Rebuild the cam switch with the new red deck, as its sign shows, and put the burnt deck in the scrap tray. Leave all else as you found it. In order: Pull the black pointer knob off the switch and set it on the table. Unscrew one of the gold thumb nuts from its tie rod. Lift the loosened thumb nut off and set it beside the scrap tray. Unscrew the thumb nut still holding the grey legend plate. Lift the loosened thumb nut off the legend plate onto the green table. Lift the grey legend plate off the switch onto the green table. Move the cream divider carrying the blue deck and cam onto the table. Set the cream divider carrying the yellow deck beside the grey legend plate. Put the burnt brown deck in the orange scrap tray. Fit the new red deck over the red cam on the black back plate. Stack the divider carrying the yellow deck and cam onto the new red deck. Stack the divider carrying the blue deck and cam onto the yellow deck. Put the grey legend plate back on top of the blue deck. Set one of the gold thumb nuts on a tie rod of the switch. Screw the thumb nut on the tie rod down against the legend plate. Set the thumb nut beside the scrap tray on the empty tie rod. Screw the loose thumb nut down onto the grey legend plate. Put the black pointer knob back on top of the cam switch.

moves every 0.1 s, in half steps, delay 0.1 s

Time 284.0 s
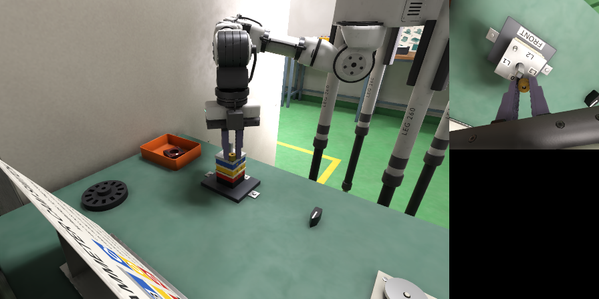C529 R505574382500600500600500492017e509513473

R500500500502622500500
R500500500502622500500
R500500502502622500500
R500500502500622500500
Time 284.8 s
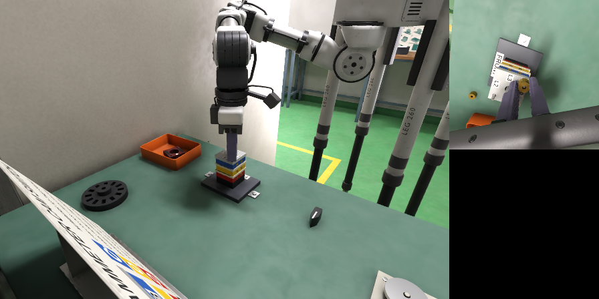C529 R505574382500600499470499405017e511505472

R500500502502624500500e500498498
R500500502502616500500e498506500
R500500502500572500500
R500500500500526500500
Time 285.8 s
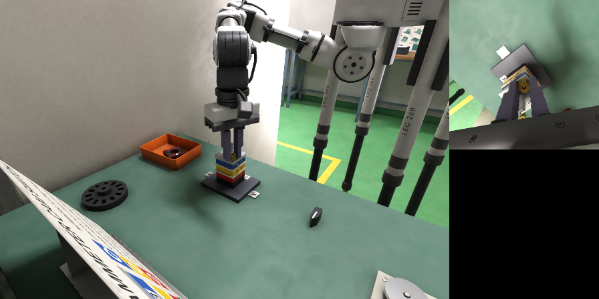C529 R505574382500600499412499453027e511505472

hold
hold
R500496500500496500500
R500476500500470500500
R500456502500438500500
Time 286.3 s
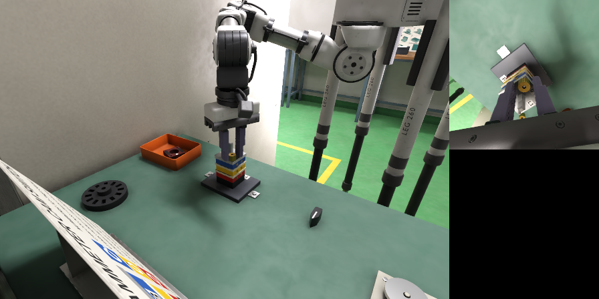C529 R505573382500600500413500450027e511505472

R500460500500408500500
R500476500500390500500
R500492500500380500500
R498498500500378500500e488538497
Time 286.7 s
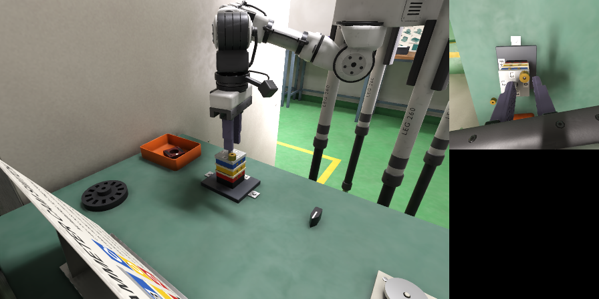C529 R505566382500600500466499406027e511506473

R500500500500378500500
R500500500500378500500
R500500500500378500500
R500500500500378500500
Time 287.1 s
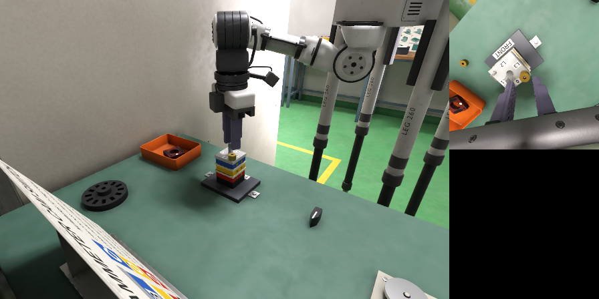C529 R505566382500600500562500421027e509514472

R500500500500378500500
R500500500500378500500
R500500500500378500500e495528497
R500502500500378500500
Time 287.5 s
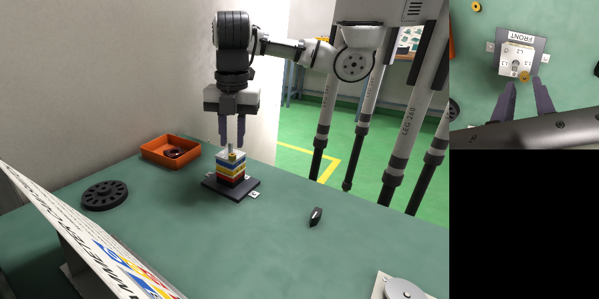C529 R505566382500600500600500499027e508519472

R500500498500378498500
R500500500500376498500e500502502
R500500500498376500500e502490500
R500500500498378500500
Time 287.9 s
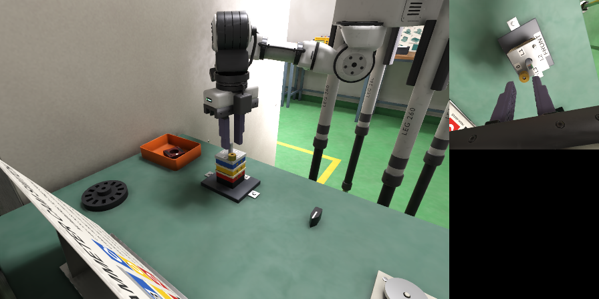C529 R505566382500600500563500578027e507521472

R500500500500378500500
R500500500500378500500e499508498
R500500500500378500500e502486500
R500500500500378500500
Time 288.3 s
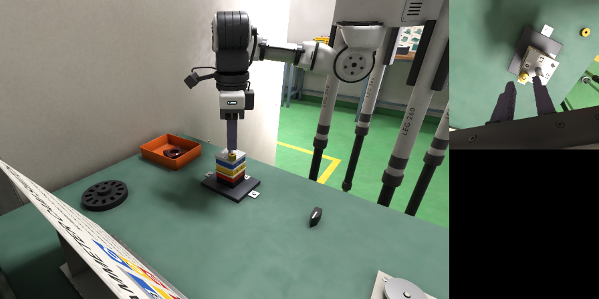C529 R505566382500600500478500598027e507521472

R500506500500378500500
R500514500500382500500
R500532500500408500500
R502546500500440500473
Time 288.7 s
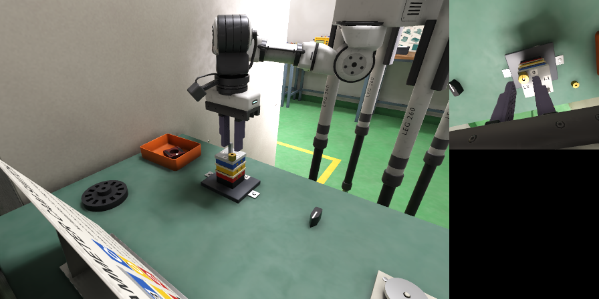C529 R505569382500600500414500551027e507525472

R500536500500470498500
hold
R500502500500498500500
R500500500
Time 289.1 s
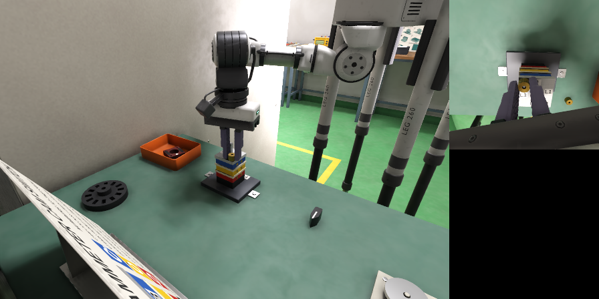C529 R505574382500600500408500539017e507528472

hold
R500500500500510500500
R500500500500550500500
R500500500500594500500
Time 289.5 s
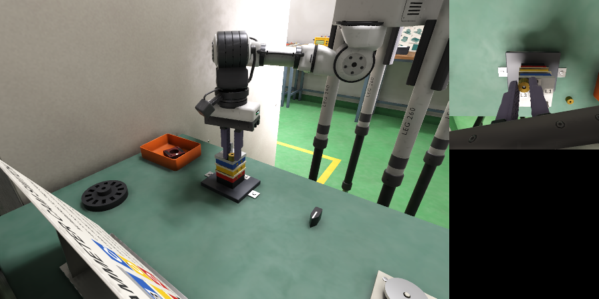C529 R505574382500600500411500545017e507528472

R500500500502618500500
R500500500502622500500
R500500500501622502500
R500500500501622502500
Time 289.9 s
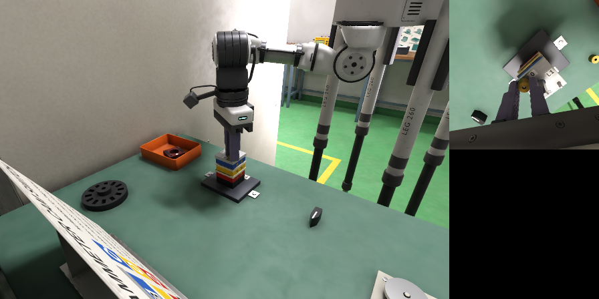C529 R505574382500600500486500599017e507524472

R500500502500622500500
R500500502500622500500
R500500500502622500500
R500500500502622500500
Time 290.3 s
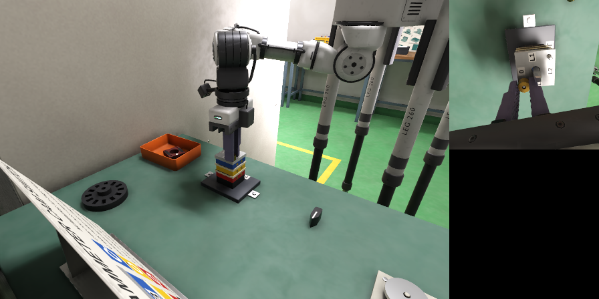C529 R505574381500600500560500580017e507521473

R500500500502624500500e502486500
R500500502500624500500
R500500502500622500500
R500500502502622500500
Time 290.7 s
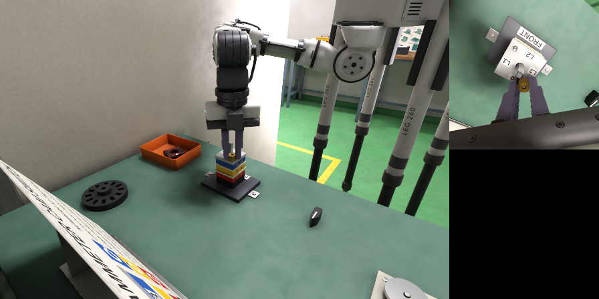C529 R505574381500600499600500492017e508517473

R500500500502622500500
R500500500502622500500
R500500502502622500500
R500500502502622500500
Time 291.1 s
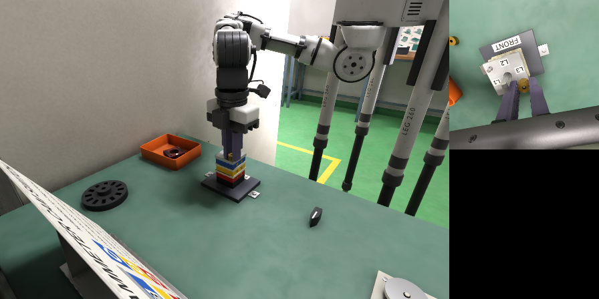C529 R505574381500600500565500424017e509513472

R500500502502622500500
R500500500502622500500
R500500500502624500500
R500500500502624500500e502492499
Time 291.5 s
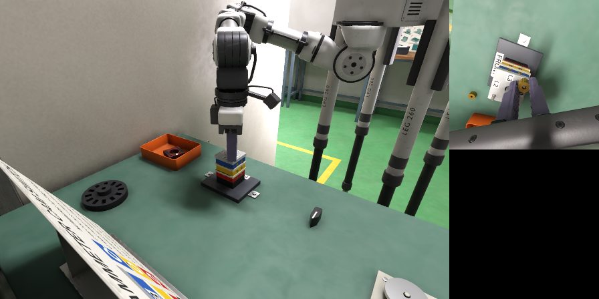C529 R505574382500600500469500405017e511504472

R500500502502622500500e498508501
R500500500500614500500
R500500500500576500500
hold
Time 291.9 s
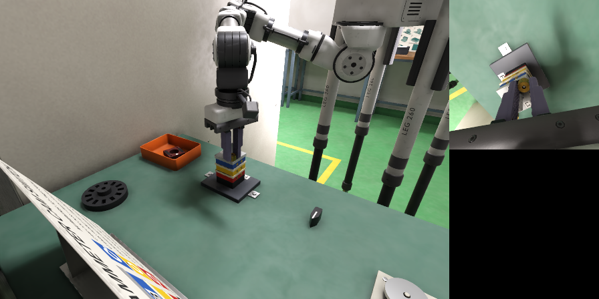C529 R505574382500600500413499451017e512503471

R500500500
hold
R500500500500502500516
hold
hold
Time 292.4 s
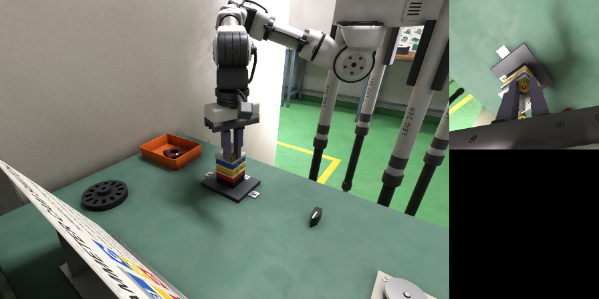C529 R505574382500600500412500453016e512503471

hold
hold
hold
R500498500
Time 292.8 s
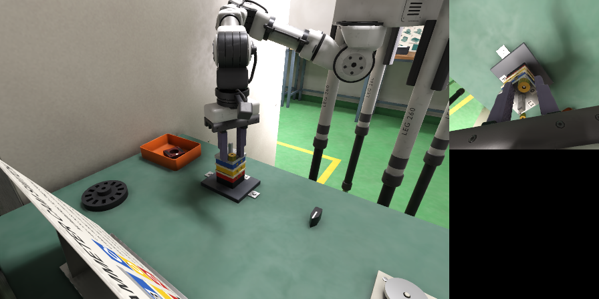C529 R505574382500600500411500454033e512503471

R500488500
R500474500
R500462500
R500456502500496500504
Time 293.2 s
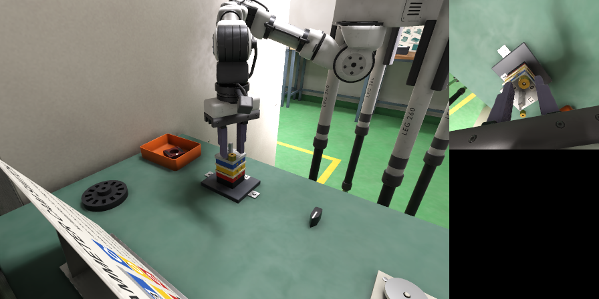C529 R505569382500600500411500454033e513501472

R498458508500476500500e501504513
R495468519500452498500e492538525
R490482543500426498500e495548544
R484494564500408500500e506542561
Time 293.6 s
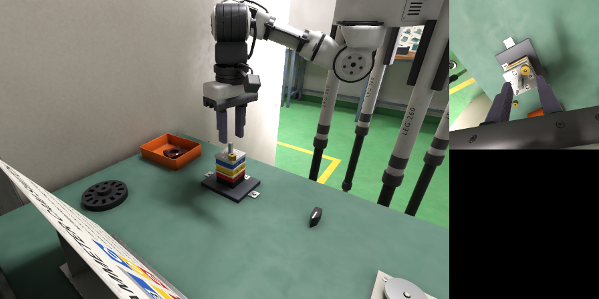C529 R504563385500600500425500433037e512503474

R484500574500400500500e517526572
R483506576500396500500e522522569
R482514574500396500500
R483522570500396500500
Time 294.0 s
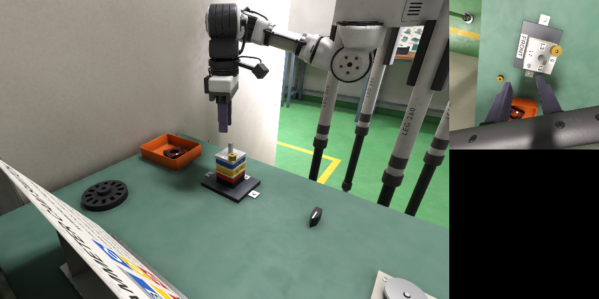C529 R500563400500600500490500401037e515510488

R486532565500396500500
R488544559500396500500
R489562553500396500500
R489576545500400500500
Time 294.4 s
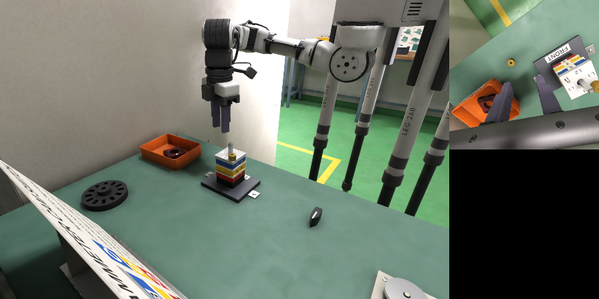C529 R497571414500600500561500421037e519520500

R492588533500410500500
R495588521500426500500
R500570510500448500500
R501546504500470500500
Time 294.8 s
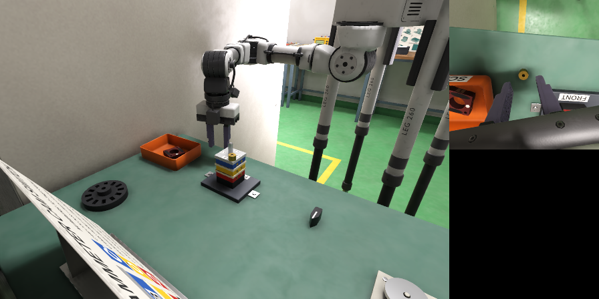C529 R495590420500600500596500473037e523533507

R500522500500486500500
hold
hold
hold
R500514500e501514502
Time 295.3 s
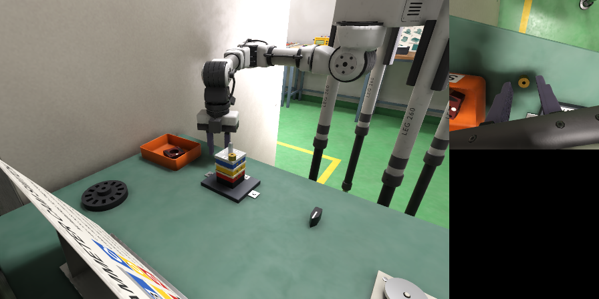C529 R495593420500600500598500479037e523535507

R500526498
R500522498
R500508500500500500464
hold
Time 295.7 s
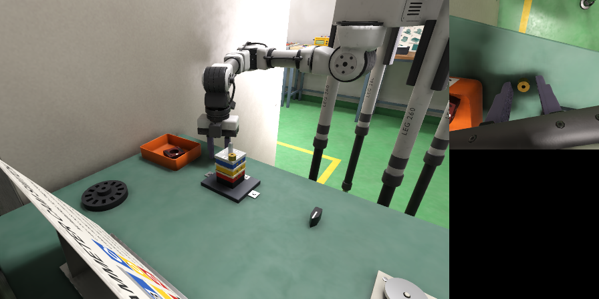C529 R495597420500600500598500479037e523537507

R500500500
hold
hold
hold
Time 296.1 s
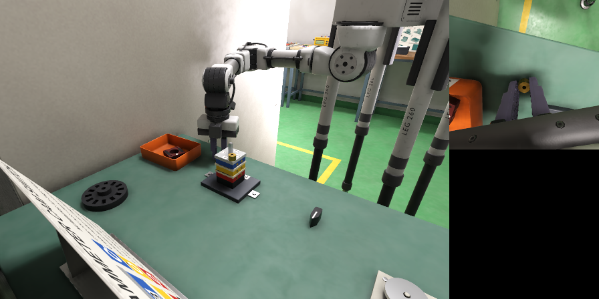C529 R495597420500600500598500479017e523537507

hold
R500490500
R500480500
R500470500
R500462500500498500500
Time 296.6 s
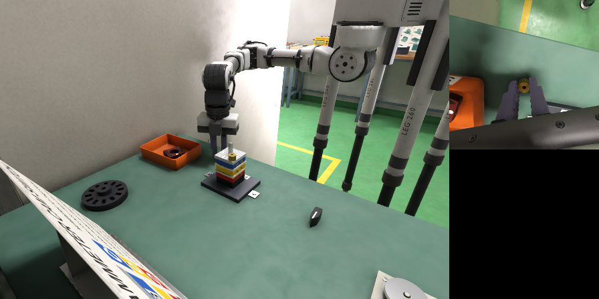C529 R495593420500600500598500479017e523535507

R500460500500478500500
R500460498500454500500
R501454496500428500500
R502446492500408500500e494482490
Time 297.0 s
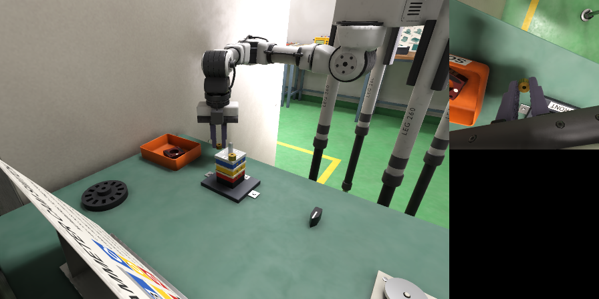C529 R496584420500600500599500511017e522530507

R503446488500400500500e492486490
R504452483500398500500e489486485
R505458479500398500500e486490480
R508462475500398500500e485486476
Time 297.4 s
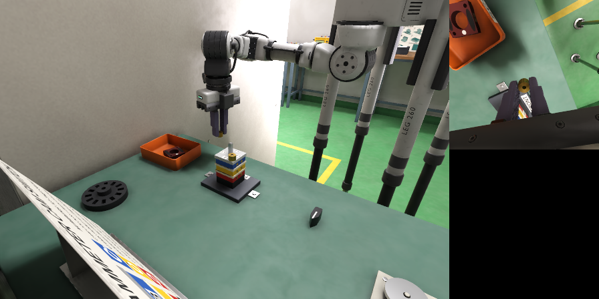C529 R497574416500600500566500575017e520528503

R509466471500398500500e489458477
R510472467500398500500
R511476464500398498500
R509480461500398498500e478496462
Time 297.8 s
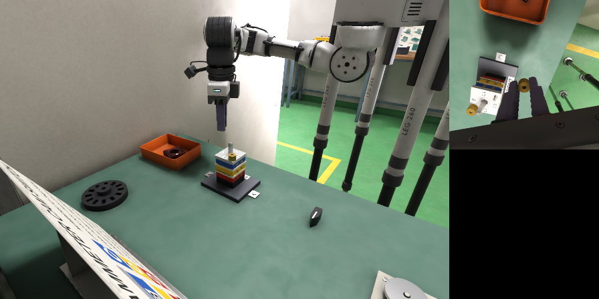C529 R499567409500600500497500600017e517523497

R510486457498398500500e484474463
R513490454498398500500e484478463
R514492452500400500500
R513498454500406500500
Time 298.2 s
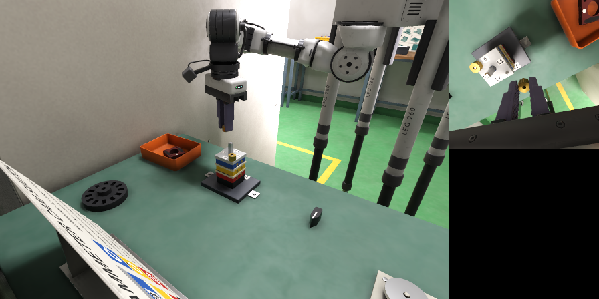C529 R502565400500600500430500571017e513520489

R510506467500428500500
R507512481498454500500
R502510492498478500500
hold
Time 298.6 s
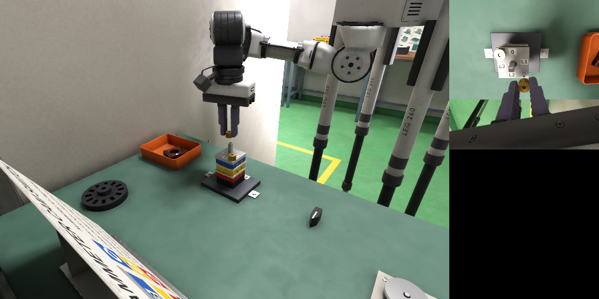C529 R503566395500600500409500540017e511522485

hold
hold
R500512500
R500522500
R500524500
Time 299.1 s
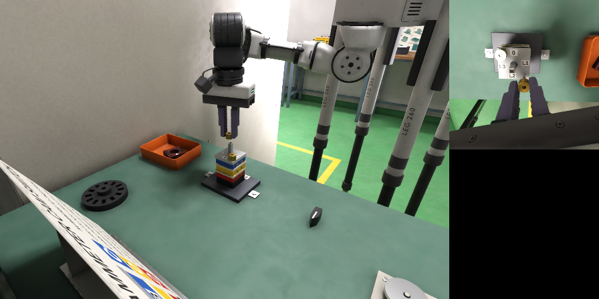C529 R503568395500600500408501540017e511524485

R498520500
R500516500
R500512500
R500510500
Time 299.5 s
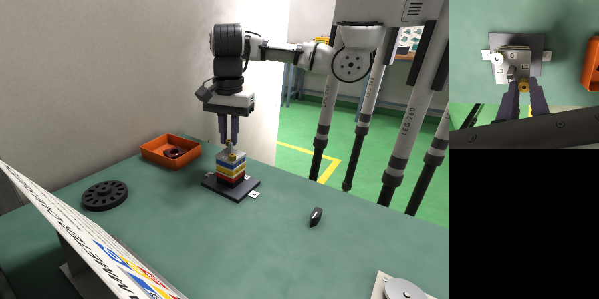C529 R503572395500600500408501540017e511526485

R500510500
hold
hold
R500506502502550500500
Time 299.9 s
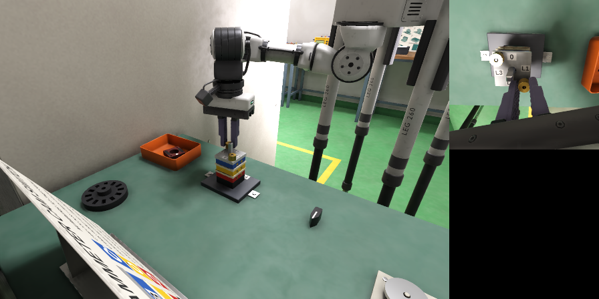C529 R503573395500600499408500540017e511526485

R500506502502600500500
R500506502502620500500
R500506502502622500500
R501506502500624500500
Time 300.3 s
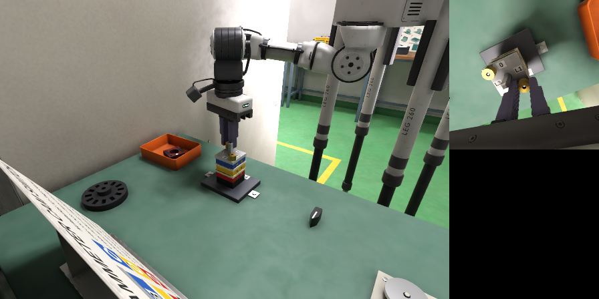C529 R503573395500600500453500588017e511522485

R501506502500624500500
R501506502502624500500
R501506502502624499500
R501506502500624498500
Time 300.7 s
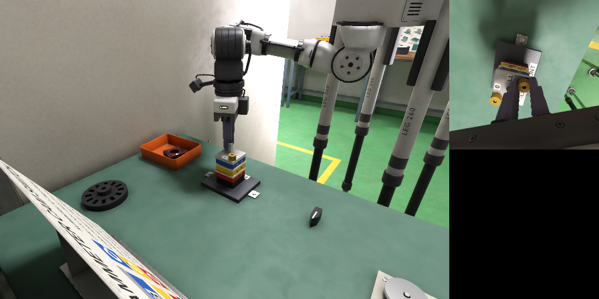C529 R503573395499600500530501595017e512519486

R501506502500624500500
R501506502502624500500
R503506503500624498500
R504506501500624498500e504480499
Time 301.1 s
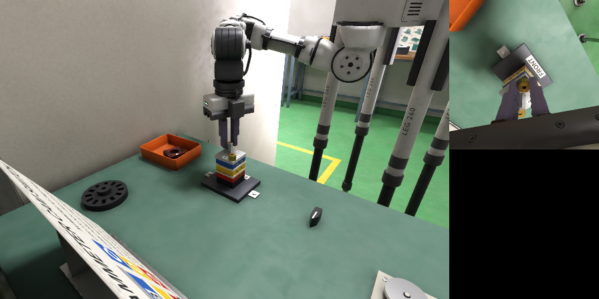C529 R503573395499600500597501525017e514512486

R504506501502624499500
R504506501502624499500
R502506500500624498500
R502506500500622498500e507474496
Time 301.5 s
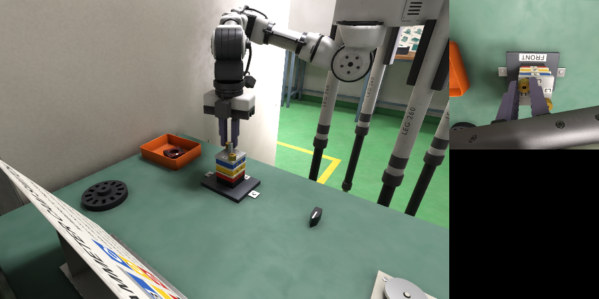C529 R503573395499600500586500449017e514507485

R502504500502622499500e499500498
R502504500502624499500
R502504499500624500500e501494496
R502504499500624500500e498506500
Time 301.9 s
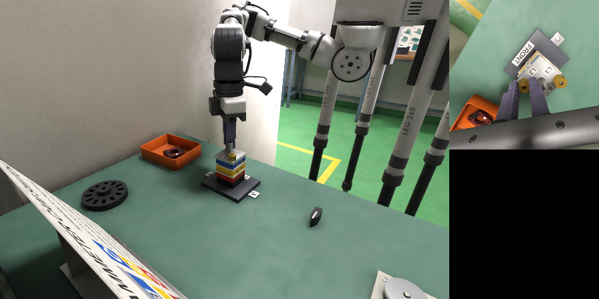C529 R503573395500600500503500400017e515504484

R500504500500624498500
R500504500500624498500e498506500
R500504500500616500500e497510497
R500504500500574500500
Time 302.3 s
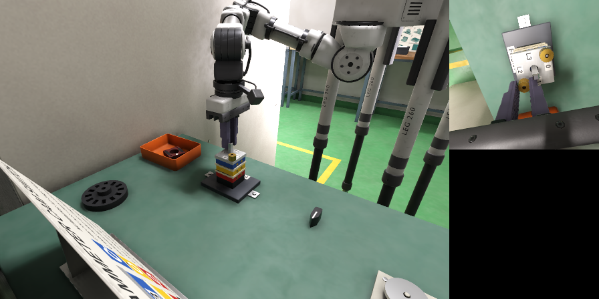C529 R503573395500600500424500435017e515505485

R500504500500530500500
hold
hold
R500504500500500500510
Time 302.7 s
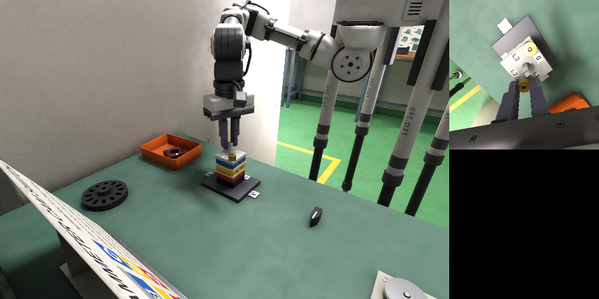C529 R503573395500600500411499453017e515504484

hold
hold
hold
hold
hold
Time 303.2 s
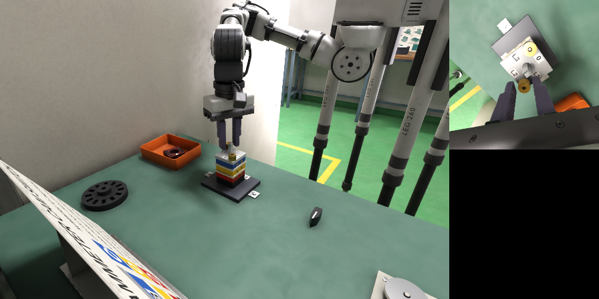C529 R503574395500600500411500453027e515505484

R502496500500494500500
R500476500500470500500
R500458502500440500500
R500462502500410500500e497514503
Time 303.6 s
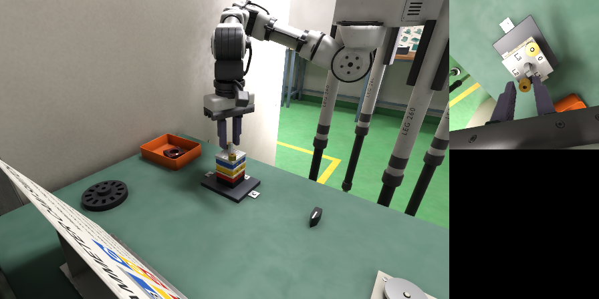C529 R503572395500600500416500446027e515504485

R500478500500388500500e491530502
R500492500500380500500e489536502
R500498500500378500500
R500500500500378500500
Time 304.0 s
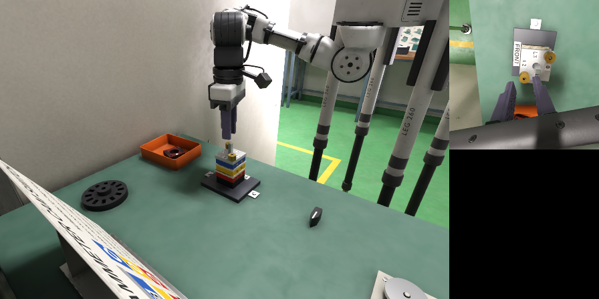C529 R503566395500600500476500403027e514509486

R500500500500378500500
R500500500500378500500
R500500500500378500500
R500500500500378500500e492534498
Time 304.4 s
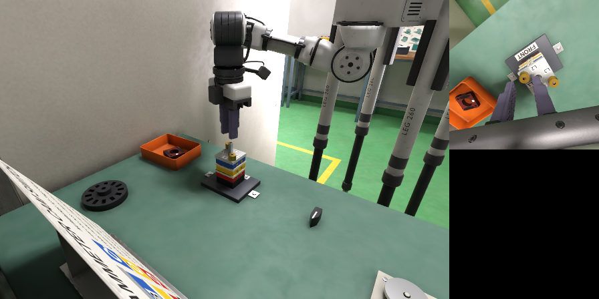C529 R503566395500600500561500421027e512515485

R500500500500376500500
R500502500500376500500
R500500500500378500500
R500500498500378500500e502488500
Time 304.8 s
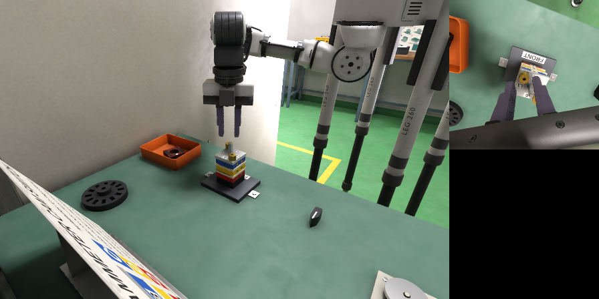C529 R503566395500600500599500511027e511522485

R500500500500378500500
R500500500500378500500
R500500500500378498500e500504502
R500500500500378498500e502488500
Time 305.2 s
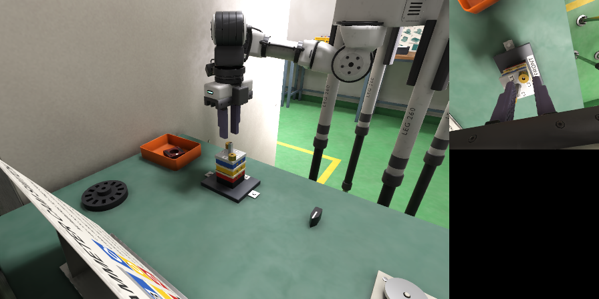C529 R503566395500600500554500584027e511522485

R500500500500378500500
R500500500500378500500
R500502500500378500500e501494502
R500506500500378500500e503488505
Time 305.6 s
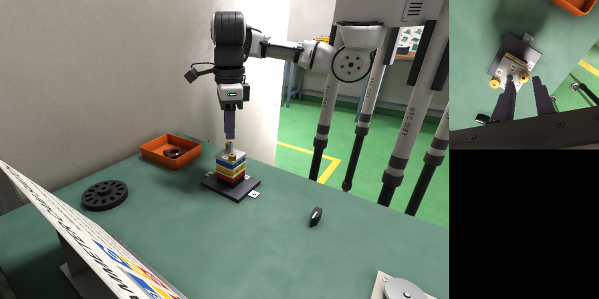C529 R503566395500600500468500595027e511521485

R500512500500382500500
R500530500500408498500
R500542500500438500473
R500532500500468500500
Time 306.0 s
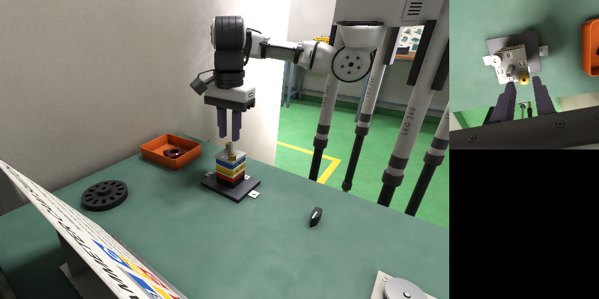C529 R503571395500600500412500547027e511525485

hold
hold
hold
hold
